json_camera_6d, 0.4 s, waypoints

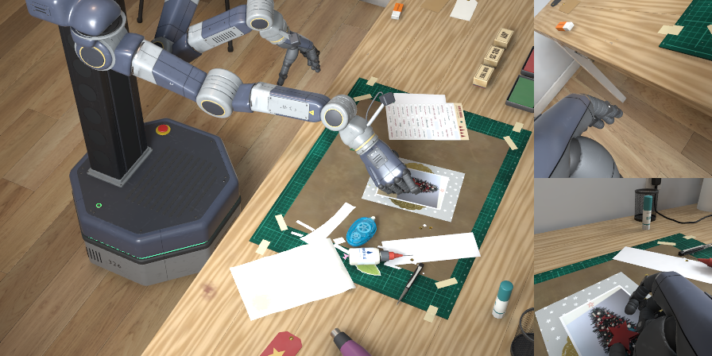R 332 12 2012, 64 46 61, 26 62 -74, 22, tips 17 20 107, 17 71 108, 6 44 68, -10 42 60, -21 41 54. L 82 -268 2302, -1 79 62, -80 37 -47, 96, tips 15 12 123, 21 -106 124, 4 -106 125, -13 -107 122, -28 -104 102. Camera 1495, -2 -68 -73
{"right": {"position": [0.332, 0.012, 2.012], "rotation": [0.723, -0.633, -0.276, 0.259, 0.620, -0.741], "gripper": 0.022, "thumb": [0.017, 0.020, 0.107], "index": [0.017, 0.071, 0.108], "middle": [0.006, 0.044, 0.068], "ring": [-0.010, 0.042, 0.060], "little": [-0.021, 0.041, 0.054]}, "left": {"position": [0.082, -0.268, 2.302], "rotation": [0.600, 0.498, -0.626, -0.800, 0.368, -0.474], "gripper": 0.096, "thumb": [0.015, 0.012, 0.123], "index": [0.021, -0.106, 0.124], "middle": [0.004, -0.106, 0.125], "ring": [-0.013, -0.107, 0.122], "little": [-0.028, -0.104, 0.102]}}

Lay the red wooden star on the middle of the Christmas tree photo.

{"right": {"position": [0.309, -0.027, 1.982], "rotation": [0.724, -0.633, -0.276, 0.260, 0.620, -0.740], "gripper": 0.029, "thumb": [0.016, 0.016, 0.107], "index": [0.016, 0.078, 0.108], "middle": [0.006, 0.043, 0.073], "ring": [-0.010, 0.041, 0.063], "little": [-0.021, 0.040, 0.057]}, "left": {"position": [0.082, -0.268, 2.302], "rotation": [0.600, 0.498, -0.626, -0.800, 0.368, -0.474], "gripper": 0.096, "thumb": [0.015, 0.012, 0.123], "index": [0.021, -0.106, 0.124], "middle": [0.004, -0.106, 0.125], "ring": [-0.013, -0.107, 0.122], "little": [-0.028, -0.104, 0.102]}}
